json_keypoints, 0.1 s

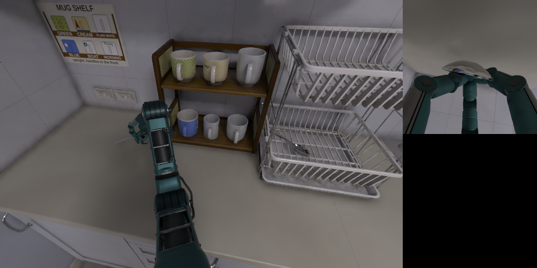R 654 238 96, 20 66 -73, -87 46 18, 4, tips 0 -11 153, 11 6 152, -7 4 150. Base. Head -1 41. Camera 114 -2 573, 75 -2 -66, -2 -100 0
{"arm": {"points": [630.1, 159.3, 183.5, 664.0, 232.7, 94.1, 643.2, 243.6, 98.3], "thumb": [0.0, -10.7, 152.5], "index": [10.7, 6.2, 152.0], "middle": [-6.6, 3.8, 150.2]}, "base": [0.0, 0.0, 0.000], "head": [-0.023, 0.722]}

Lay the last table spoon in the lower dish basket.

{"arm": {"points": [606.4, 96.6, 200.1, 641.6, 169.3, 110.9, 624.2, 178.7, 113.8], "thumb": [1.0, 0.6, 146.8], "index": [-1.7, -5.2, 143.2], "middle": [-3.3, 2.4, 148.6]}}
